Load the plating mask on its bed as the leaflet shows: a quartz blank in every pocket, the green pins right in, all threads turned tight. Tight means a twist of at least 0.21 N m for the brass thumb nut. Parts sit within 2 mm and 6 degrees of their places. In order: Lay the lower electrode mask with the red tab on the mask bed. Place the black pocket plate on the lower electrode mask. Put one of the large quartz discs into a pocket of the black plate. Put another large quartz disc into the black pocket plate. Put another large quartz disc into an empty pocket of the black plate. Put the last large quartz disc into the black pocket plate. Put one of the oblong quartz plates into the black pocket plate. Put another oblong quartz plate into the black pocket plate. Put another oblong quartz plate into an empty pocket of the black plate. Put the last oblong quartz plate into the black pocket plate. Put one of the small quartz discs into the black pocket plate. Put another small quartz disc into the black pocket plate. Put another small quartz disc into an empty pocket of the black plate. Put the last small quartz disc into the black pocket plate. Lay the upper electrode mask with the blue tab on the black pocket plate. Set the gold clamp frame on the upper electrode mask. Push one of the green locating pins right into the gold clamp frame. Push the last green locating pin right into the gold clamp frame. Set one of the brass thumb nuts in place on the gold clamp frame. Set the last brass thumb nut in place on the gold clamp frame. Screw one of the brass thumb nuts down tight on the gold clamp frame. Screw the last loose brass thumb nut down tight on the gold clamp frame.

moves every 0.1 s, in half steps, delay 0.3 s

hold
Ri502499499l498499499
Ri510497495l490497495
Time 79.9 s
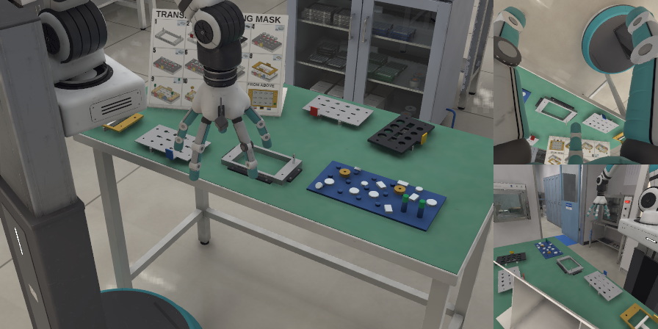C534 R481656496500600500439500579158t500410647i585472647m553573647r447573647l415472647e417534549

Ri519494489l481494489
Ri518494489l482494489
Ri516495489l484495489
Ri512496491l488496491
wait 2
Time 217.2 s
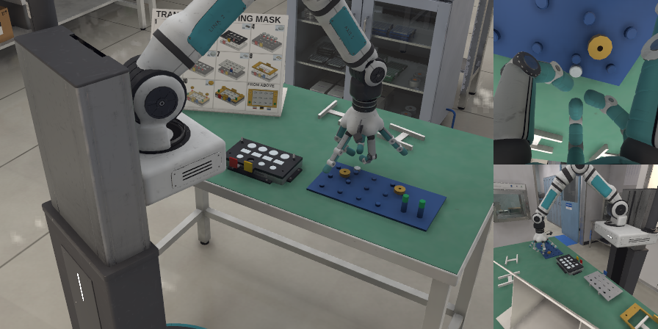C534 R566717581500600500452500588021t500482631i610464632m511515632r489515631l390464632e505578552

R500528497500478500500t500499501l496499496
R498522499
R498512499
R498502499l498499498
hold
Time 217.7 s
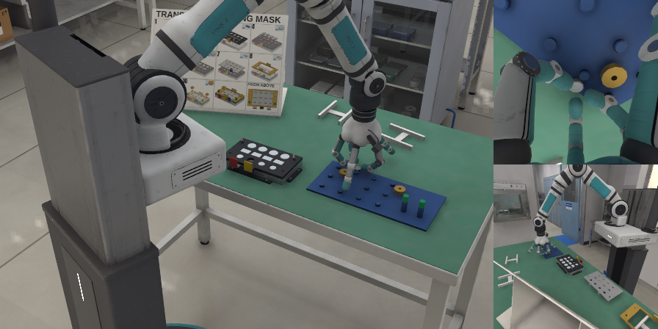C534 R565724580500600500425500567022t500481632i610464632m511516632r489515632l391465632e508582553

hold
Rt500502500i503499497m499499500r501499500l496499496
Rt500505500m497496500r503496500
Rt500505500
Rt500505500m497496500r503496500
Rt500505500m497496500r503496500
Rt500501500m500499500r500499500
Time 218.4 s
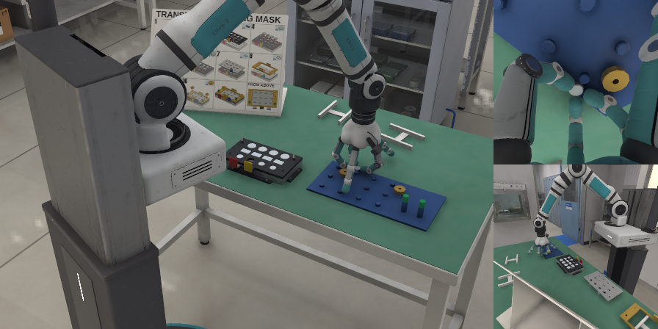C534 R565725580500600500426500567015t500485633i611464631m509513633r491512633l390465632e508582553

Rt500502497i501499499m499498497r501498497l498499498
Rt500504496i498500502m498497496r502497496l501500501
Ri495501504l504501503
Ri494502505m498497498l505501504
Ri495502504
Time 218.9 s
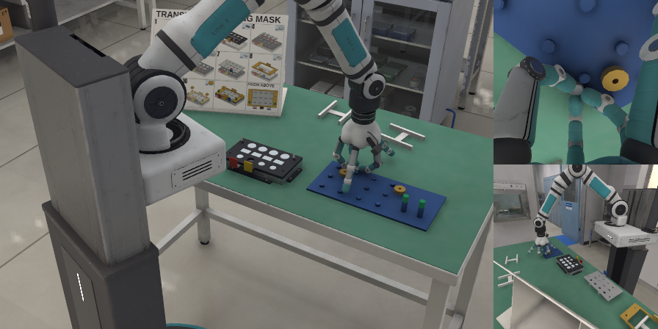C534 R565725580500600500426500567013t500487633i610464632m509512633r491511633l391465633e508582553

Ri494502504l505502504
hold
R498496499i495502504
R498488499i494502504m497497498
R498478499
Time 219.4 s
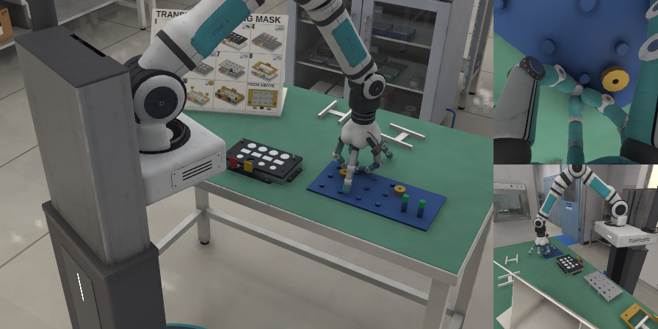C534 R565725580500600500426500567013t500487633i602467638m509512633r491511633l398467638e508582553

R487464500i499500501
R467454501i499500501r503498498
R434454505
R403462507t500503497i502499498m497497497
R386474509
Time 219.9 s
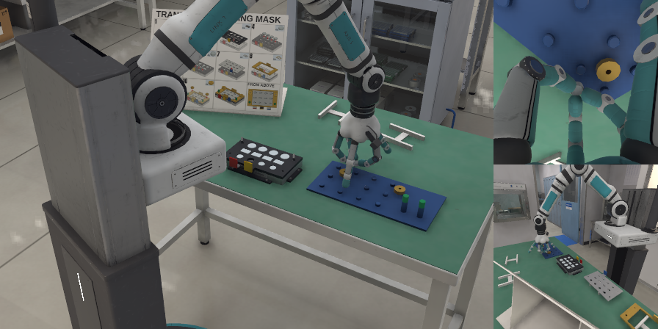C534 R562718581500600500426500567013t500487633i598468641m509512633r491512633l399467639e503576552

R383482509i502500498
R383490509i498501501r502497498
R381494508i496502502
R381500508t500503498i495502503
R383504509
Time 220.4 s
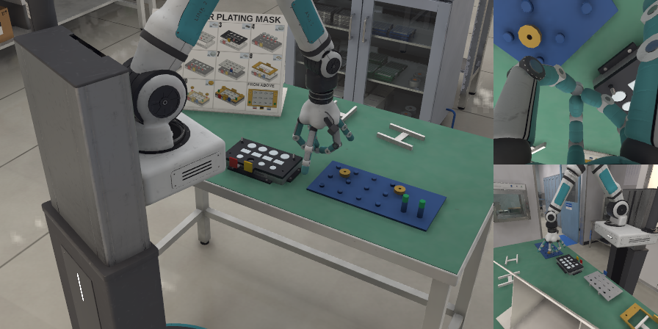C534 R532711583501600500426501567013t500487632i599468640m508512633r492512633l399467639e486563552

R386510509
R394518508
R425526505
R459526502
R483518499
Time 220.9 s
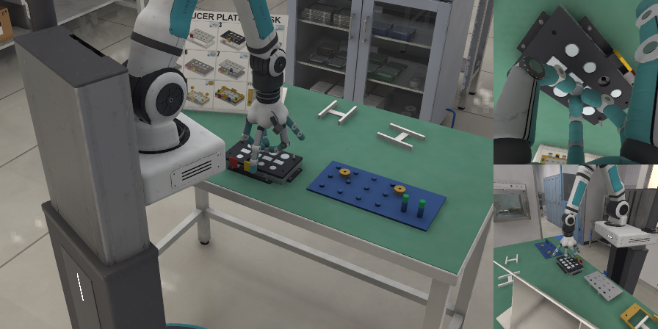C534 R501714586501600500426501567013t500486633i594470643m508512633r492512633l399467639e473558555

hold
hold
hold
R501508498
R503516497
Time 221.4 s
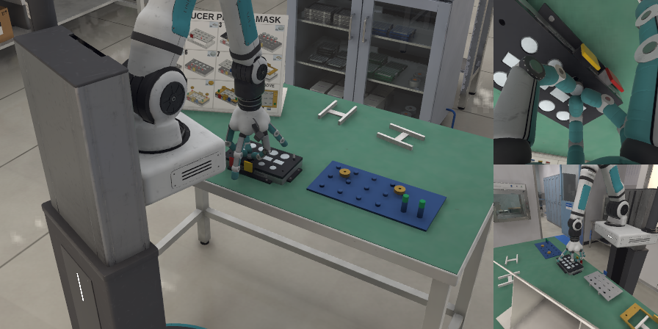C534 R495718587500600500426500567013t500486633i594470643m508512633r492512633l399467639e473560558

R503512497
hold
hold
Rt500502499m498498498r501497498
Rt500501499m499499499r500499499
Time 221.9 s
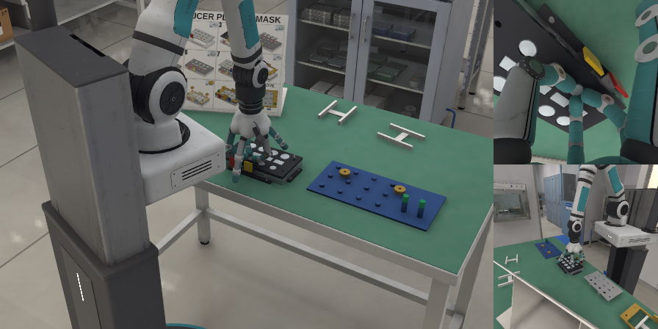C534 R496720587500600500426500567013t500486633i594470643m508512633r492512633l399467639e474561560

R500496497t500499500m500501500r500501500
R500492497m501501500r500501500
R500482497t500499500r499502500
R500470497t500496500i509497495m503503500r497503500l495498496
R500462497t500492500i513496492m504506500r495506500l493497494
R497458497500502500500t500490500i512496491m506508500r494508500l493497494
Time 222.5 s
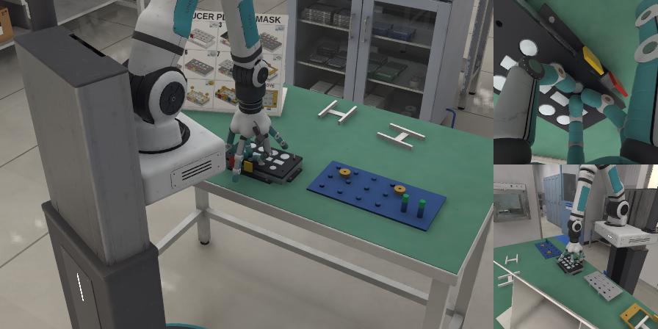C534 R496719587500600500426500567014t500486633i594470643m509513633r492512633l399467639e473560559

R485458506500512500500t500489500m507509500r493509500l493498494
R469458516500522500500t500489501i504498497m507509501r493509501l495498495
R451466524500532500500t500489504m507509505r493509505l496499496
R440474531500542503500t500489508i505498496m507509509r493509509
R435484534500546503500t500490511i506498495m506509511r494509511
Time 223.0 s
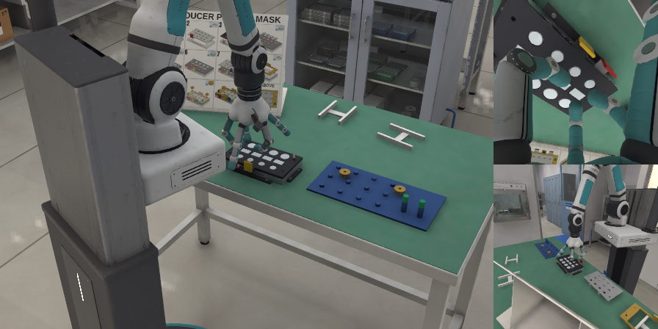C534 R494709588500600500430500572037t500473633i605466636m515522632r484521632l390464632e465554551

R435488534500548503500t500490509m506508508r494508508
R434492536502548501500t500490505m507509505r494509505
R434494536502548501500t500489502m507509502r493509502
R434496536500548503500t500489500m507510501r493510501
R435500534500548503500t500488501m507510501r493510501
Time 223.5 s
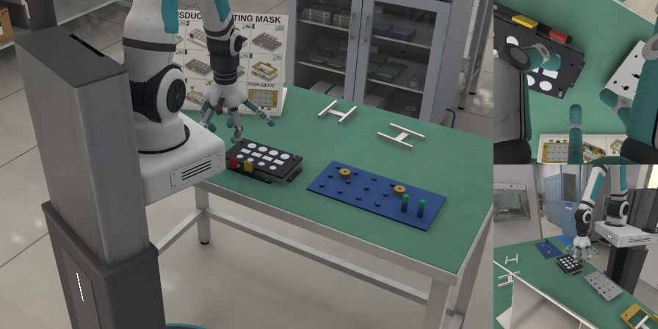C534 R477703597500600500464500593071t500456645i612463630m526535645r474535645l388463629e456553550

R435502534500546503500t500488500m507510500r493510500
R434504536500546503500t500489500m507510500r493510500
R435506537502548501500t500489500m507510500r493510500
R435510534502548501500t500489500m507509500r493510500
R436514533502546501500t500491500m505507500r495507500
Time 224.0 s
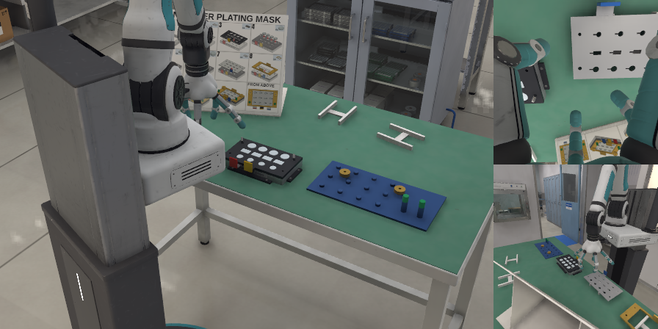C534 R458703607499600500508501600107t500438647i613463629m536550647r464550647l388463629e450554556

R440522531502544501500
R453528526503536503500
R467532517502524504500
R484520507500512503500
hold
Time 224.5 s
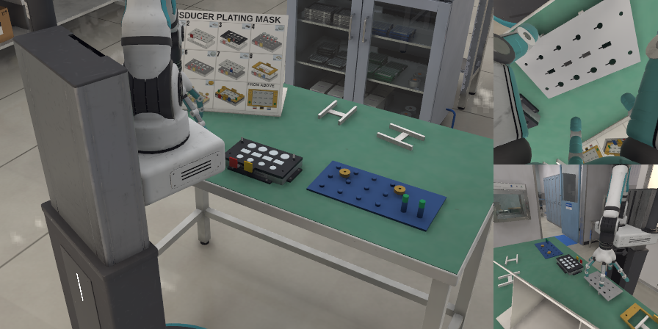C534 R441708617499600501549500587134t500425647i613463629m544561647r456561647l388463629e443558565

hold
hold
R501522498
R500542500
R502546501
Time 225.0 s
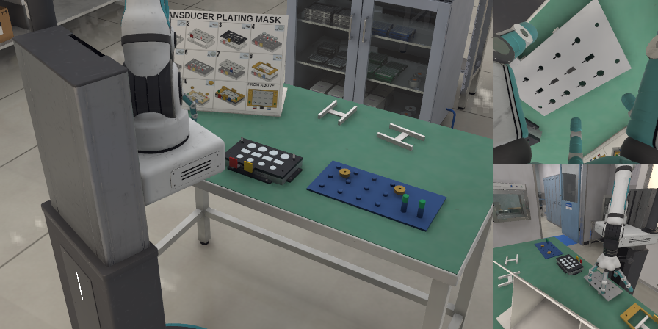C534 R438712619498600501556500583135t500424647i613463629m544561647r456561647l388463629e442560568

R501538498
R501522496
hold
hold
Rt500509501i502500498m496494501r504494501l499500499
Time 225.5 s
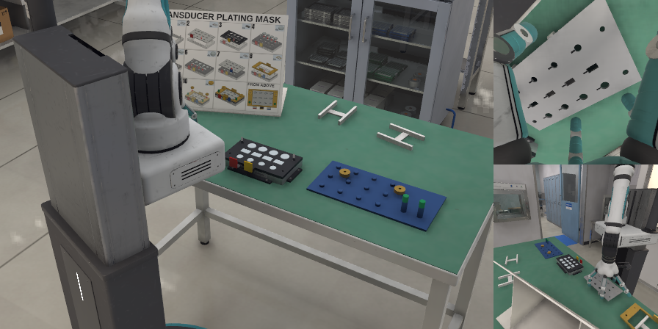C534 R438722619498600501556500583135t500424647i613463629m544561647r456561647l388463629e442566577

R500498500t500512502
Rt500512502i502499498m495494501r505494501
Rt500512501i502499498m495494501r505494501
Rt500512501i502499498m495494501r505494501l501500500
Ri502499498m496493500r504493500
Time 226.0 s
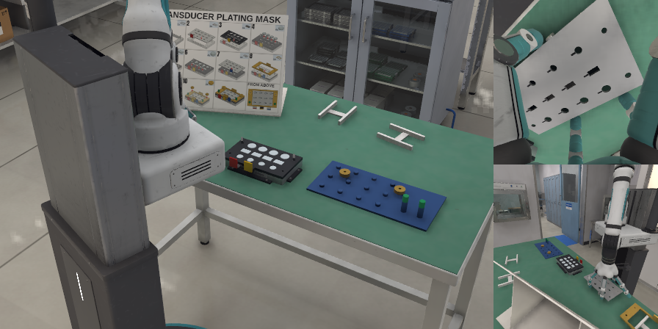C534 R438722619498600501556500583120t500434648i615463627m541556648r460556648l387463628e442566577

Rt500512500i502499498l501500501
Rt500512500i502500498m498493500r502493500
Ri502500498
Rt500513500
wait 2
R503482497
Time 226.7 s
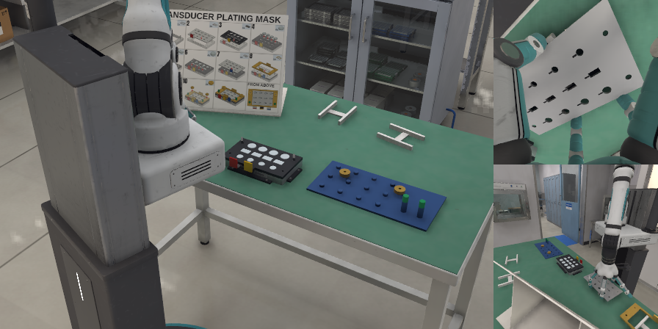C534 R438722619498600501556501583117t500437649i618462623m539556648r461555648l388464629e442566577

R508466494
R533454486
R561450473
R589456462
R605468455
R611480452500498500500
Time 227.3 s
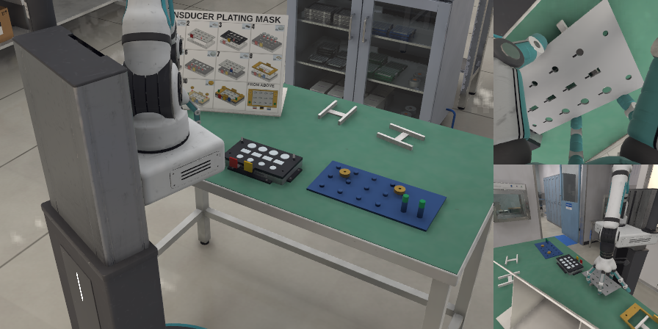C534 R445713616498600501556500583117t500437649i618462623m539556648r461556648l388464629e446560568

R612488453
R612496453
R614500452498498499500
R611506452
R602510455
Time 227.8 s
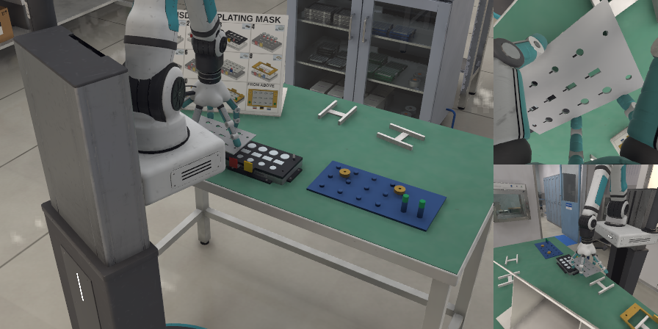C534 R475708604497600502555500583117t500437649i618462623m539556648r461556648l388464629e459556558

R577516468
R549518479
R523512488
hold
R500498497
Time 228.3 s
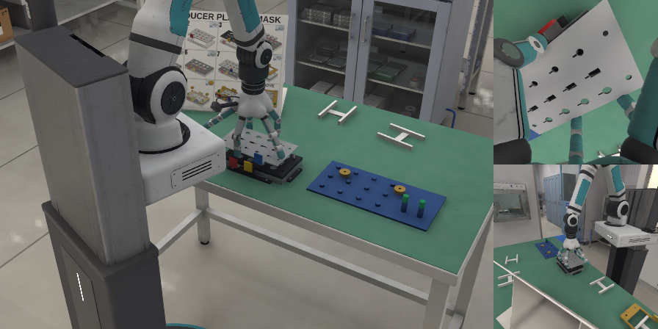C534 R498712595496600501554501584117t500437649i618462623m539556648r461556648l388464629e471559557

hold
R500500497
R500506497498500499500
R497512497496500499500
R498514499
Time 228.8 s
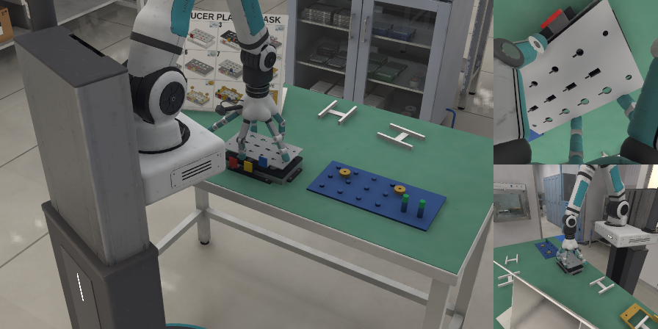C534 R499713594497600501554501584117t500437649i618462623m539556648r461556648l388464629e472559557

R500512497
hold
R500500497
hold
hold
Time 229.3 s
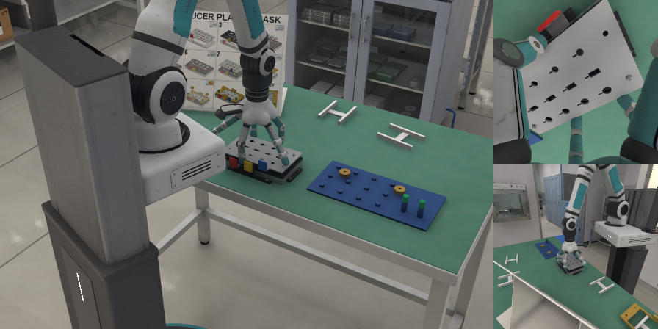C534 R499716594497600499554502584117t500437649i618462623m539556648r461556648l388464629e474561560

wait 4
R500498497
R500502497
R500506497
hold
hold
R500498497
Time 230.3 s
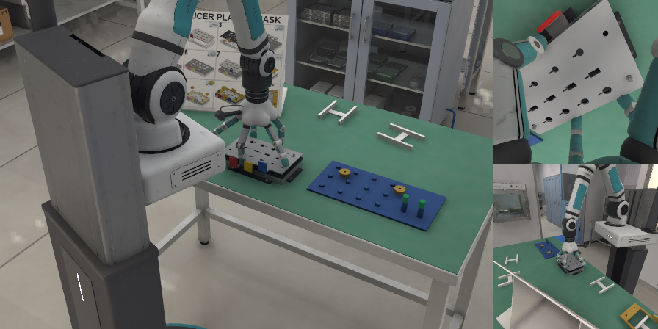C534 R499717594497600499554502584117t500437649i618462623m539556648r461556648l388464629e474562561

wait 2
R500502497
R500506497
hold
R500500497
hold
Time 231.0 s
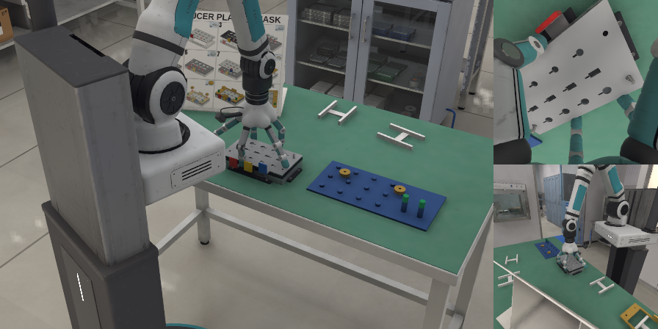C534 R499718594497600499554502584117t500437649i618462623m539556647r461556647l388464629e475562562

hold
Rt500506500m499496500r501496500
Rt500501500m500500501r500500501
R500496497t500499500m500501500r500501500
Rr499500500
Rt500499500m501500500r499500500
R500492497t500499500m501501500r499501500
R500476497t500494500m504504500r496504500
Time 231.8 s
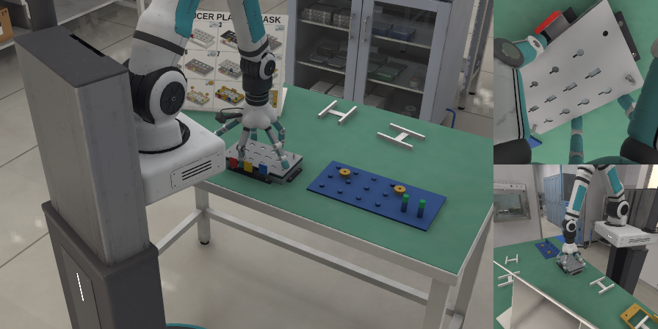C534 R499718594497600499554502584120t500436649i618462623m540558648r461558648l388464629e475562562

R500460497t500491499i497501503m504504500r495504500
R500458497t500492498i496501504m504503499r496503499l499500500
R500462497t500495498i496501504m502501499
R498478499m500499499r500500499
Ri498501502
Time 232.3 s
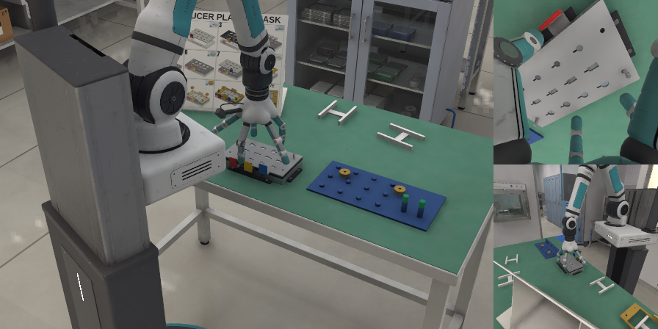C534 R499712594498600499554502584132t500428649i617462625m543561648r456561648l388463629e471559557

R500498497t500499499
Rm501500500
Rt500497499m502502500r498502500
Rt500494500m504505500r496504500
Rt500491500m505507500r495507500
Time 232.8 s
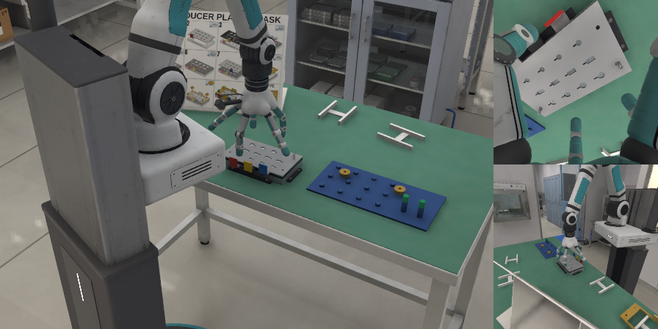C534 R499709594497600499554502584135t500425647i613464629m544561647r456561647l387463629e469557555

Rt500490500m506509500r494508500
Rt500492500m505508500r495507500
Rt500495500
hold
hold
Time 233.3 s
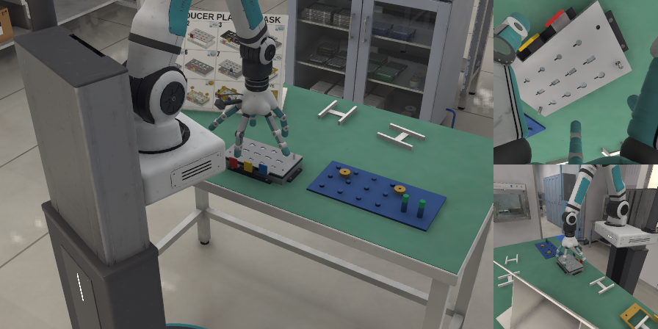C534 R499709594497600499554502584158t500412647i613464629m552571647r449571647l387463629e469557555

hold
R485484506t500503500m499498500r501499500
R465468517t500506500m497495500r503496500
R434468536t500509500m495493500r505493500
R408476548t500510500m494492500r506492500
R396484556502500501500t500504501m501500500r500499500
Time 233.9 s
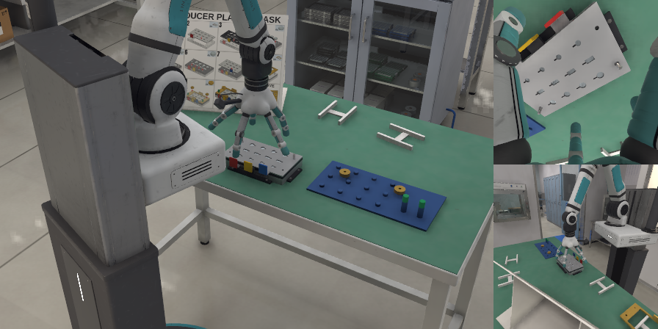C534 R497706596497600499554502584158t500412647i613464629m552572647r448572647l387463629e466556553

R393488559t500503501i498500502m498497501r502497501l501500501
R392492558502500501500t500497500i500500501m499499500r501499500l501500500
R392494558t500501499r502497499
R392496558t500502499m499498499r502498499l499500499
R393496559t500504499m498498499
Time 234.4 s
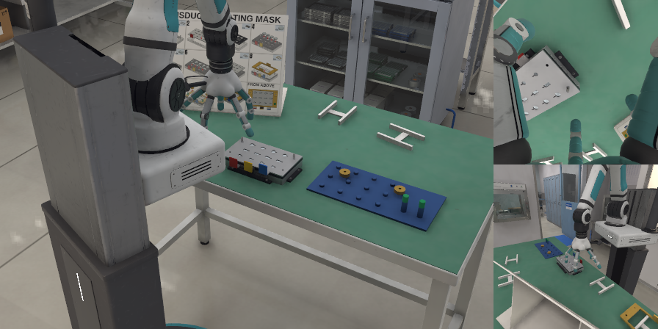C534 R471701610498600499554501584143t500422648i613464629m548565648r453565647l387463629e454555556

R393498559t500504501m498497501r502497501l497499497
R390500560503500503500t500499500m500500499r500499500l497499497
R390504560t500500501m499499500r501498500
R393504559t500506501i499500500m496495501r504495501l499500499
R393506559502502501500t500501500i501499498m499499500r501500500l497499497
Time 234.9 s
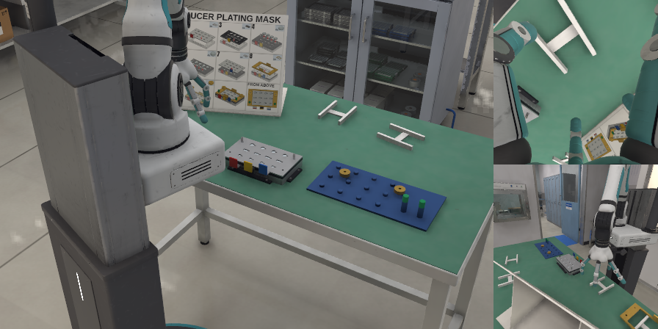C534 R441701627498600500554501584135t500425647i611464631m545561647r456561647l390464632e443558565

R392508558t500499499i503499497m501501500r499502500l496499496
R393510559i502499498l496499496
R393514559l496499496
R397520557i504499496
R404526553i504499496
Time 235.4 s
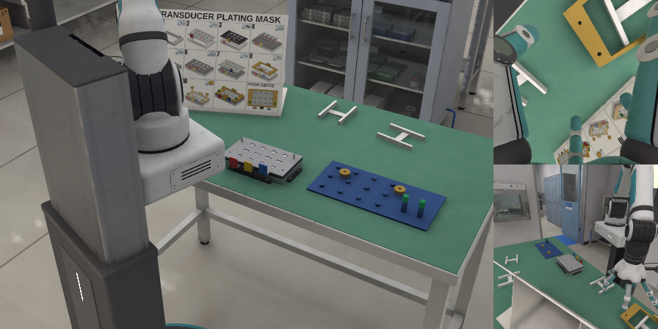C534 R411703643499600500555500583133t500425647i609464632m544560647r457560647l390464632e430567576

R430532538
R458532522i503499498
R484518510
R496504502i503499497
hold
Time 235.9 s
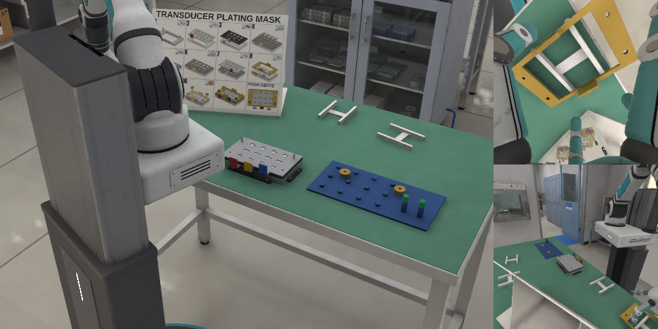C534 R387710657499600500555501583135t500424647i609465632m544561647r456561647l389464631e418580586

hold
R503520500
R503540500501500498500
R503546500
R501538498
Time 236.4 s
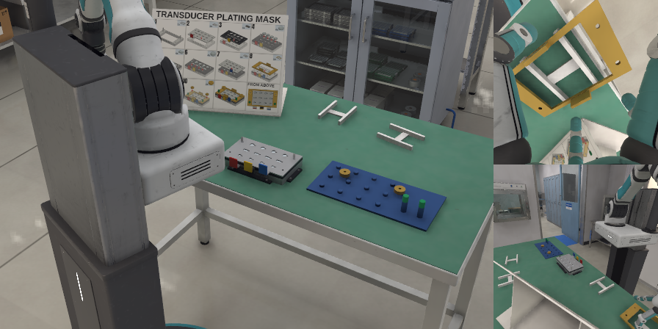C534 R386712658498600501555500583135t500424647i612463629m544561647r456561647l389464631e417582587

R503522497
hold
R501498498
hold
Rt500508501i502499497m496495501r504495501l498499498
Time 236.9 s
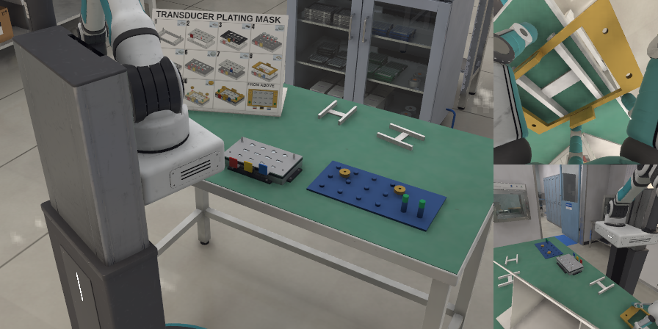C534 R386722658499600501555500583135t500424647i612463629m544561647r456561647l389464631e416586591

Rt500512502m495493501r505493501
Rt500512502m495493501r505493501
Rt500512501i499501501m495493501r505493501
Rt500512501i499501501m495493501r505493501l498499498
Rt500512500
Rt500512500m497493500r503493500l498499498
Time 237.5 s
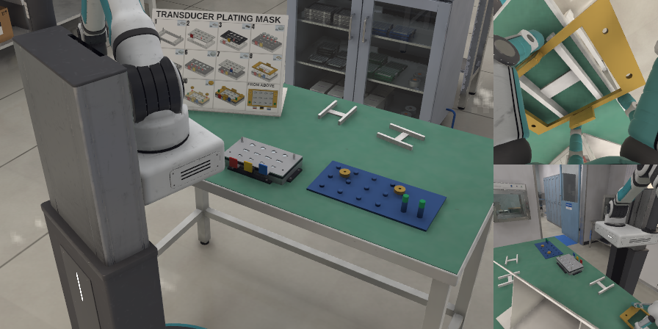C534 R386722658499600501555500583119t500434648i613463628m540556648r460555648l389464631e416586591

Rt500513500l498499498
Rt500514500l498499498
Rl498499498
Rl498499497
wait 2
R503482497
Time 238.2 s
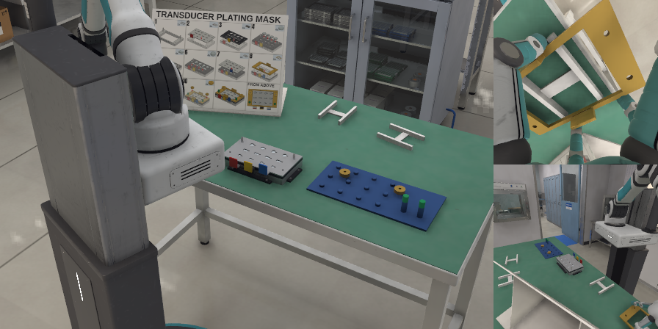C534 R386722658498600501555500583117t500437649i612464629m539556648r461556648l385462627e416586591

R511464493
R540452476
R573452457
R596460445
R607470438
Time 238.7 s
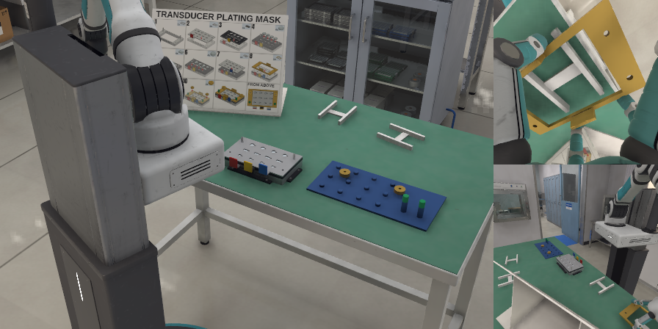C534 R390716656499600501555500583117t500437649i612464629m539556648r461556648l388463630e419581587

R611480436
R614484436
R614488436
R612490435
R612492435
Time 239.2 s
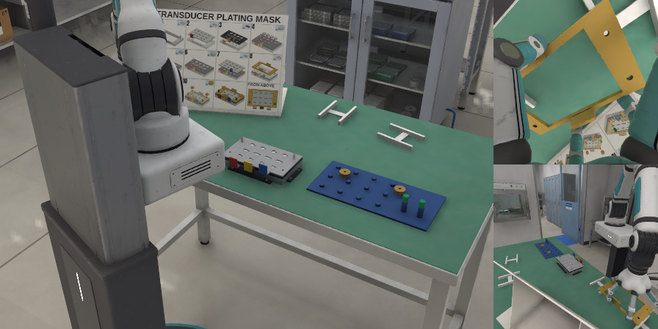C534 R419709640498600502555500584117t500437649i612464629m539556648r461556648l388463630e434566576

R612492435
R612494435
R614498436
R614500436498500499500
R614500436
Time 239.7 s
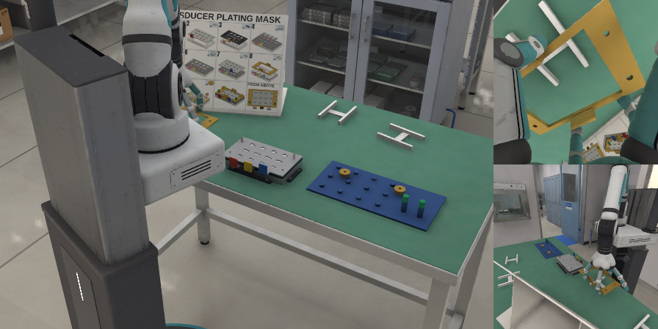C534 R449707622498600502555500583117t500437649i612464629m539556648r461556648l388463630e448558565

R612502435
R612504435
R611508436498498499500
R605512439
R583516454
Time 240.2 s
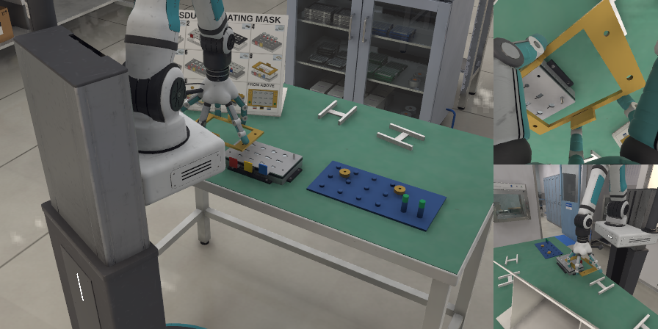C534 R480708605497600502555500584117t500437649i612464629m539556648r461556648l388463630e461556558

R554518470
R527512483
hold
hold
hold
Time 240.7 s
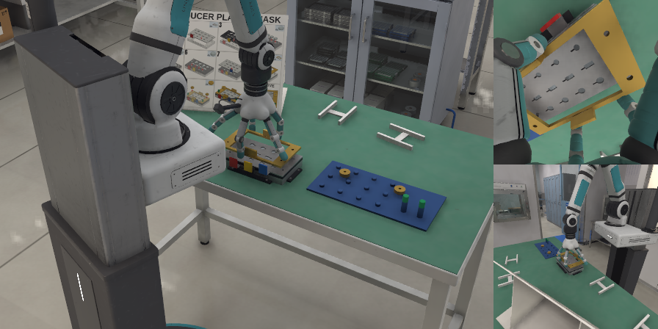C534 R499712594497600501554501584117t500437649i612464629m539556648r461556648l388463630e471559557

R501504498
R500512500
R498516499
R500514497
hold
